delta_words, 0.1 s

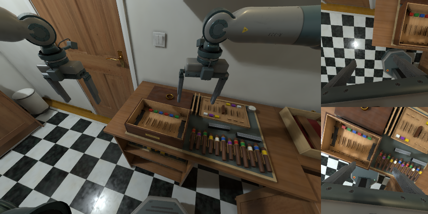R 148 328 363, 0 100 0, 100 0 -8, 128. L -339 339 375, 0 100 0, 100 0 -8, 128. Base. Head 5 45. Camera 1441, 0 72 70, 100 0 0

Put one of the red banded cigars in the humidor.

R near 1 tipaway 0 L near 1 tipaway 0 B529506553
